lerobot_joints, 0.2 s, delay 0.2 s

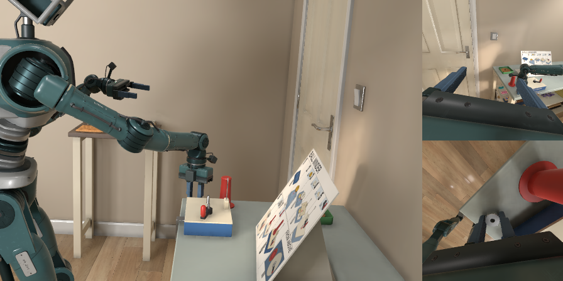R joints 59 3 -70 45 -124 81 -5, 558 -55 816, 0 0 -100, 70 -72 0, 29. L joints -16 35 35 132 -88 49 -43, 421 307 1146, 83 -55 -7, -55 -81 -17, 110. Torso joints 461. Base. Camera 118 -1557 1363, 30 93 -21, 95 -30 5
{"right_j1.pos": 59.4, "right_j2.pos": 3.2, "right_j3.pos": -69.6, "right_j4.pos": 45.2, "right_j5.pos": -124.2, "right_j6.pos": 80.8, "right_j7.pos": -4.8, "right_grip.pos": 26, "left_j1.pos": -16.3, "left_j2.pos": 35.3, "left_j3.pos": 34.9, "left_j4.pos": 131.7, "left_j5.pos": -88.0, "left_j6.pos": 49.3, "left_j7.pos": -43.3, "left_grip.pos": 100, "t1.pos": 461.1, "forward.pos": 0.0, "left.pos": 0.0, "turn_left.pos": 0.0}

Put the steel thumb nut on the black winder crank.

{"right_j1.pos": 60.3, "right_j2.pos": 4.6, "right_j3.pos": -69.3, "right_j4.pos": 48.6, "right_j5.pos": -123.6, "right_j6.pos": 83.0, "right_j7.pos": -3.5, "right_grip.pos": 14, "left_j1.pos": -16.3, "left_j2.pos": 35.3, "left_j3.pos": 34.9, "left_j4.pos": 131.7, "left_j5.pos": -88.0, "left_j6.pos": 49.3, "left_j7.pos": -43.3, "left_grip.pos": 100, "t1.pos": 461.2, "forward.pos": 0.0, "left.pos": 0.0, "turn_left.pos": 0.0}
